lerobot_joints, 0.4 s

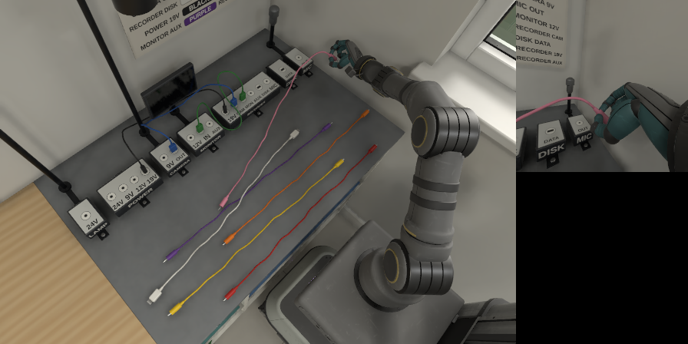R joints 45 41 -2 88 -60 -33 89, 574 -367 942, 71 21 -68, 56 -74 37, 1, tips 15 29 90, 15 47 92, 5 38 53. Torso joints 493. Base. Camera 213 326 1655, 29 -34 -90, -69 -72 5
{"j1.pos": 45.0, "j2.pos": 40.9, "j3.pos": -2.2, "j4.pos": 87.7, "j5.pos": -59.9, "j6.pos": -33.1, "j7.pos": 89.0, "grip.pos": 1, "thumb_x.pos": 15.3, "thumb_y.pos": 29.3, "thumb_z.pos": 89.9, "index_x.pos": 15.4, "index_y.pos": 47.2, "index_z.pos": 91.9, "middle_x.pos": 5.0, "middle_y.pos": 38.0, "middle_z.pos": 52.6, "t1.pos": 493.3, "forward.pos": 0.0, "left.pos": 0.0, "turn_left.pos": 0.0}

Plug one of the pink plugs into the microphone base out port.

{"j1.pos": 42.7, "j2.pos": 45.5, "j3.pos": 0.2, "j4.pos": 87.6, "j5.pos": -31.6, "j6.pos": -35.4, "j7.pos": 82.7, "grip.pos": 0, "thumb_x.pos": 18.2, "thumb_y.pos": 49.9, "thumb_z.pos": 75.1, "index_x.pos": 20.0, "index_y.pos": 26.5, "index_z.pos": 75.5, "middle_x.pos": 5.0, "middle_y.pos": 38.0, "middle_z.pos": 52.6, "t1.pos": 493.3, "forward.pos": 0.0, "left.pos": 0.1, "turn_left.pos": 0.0}
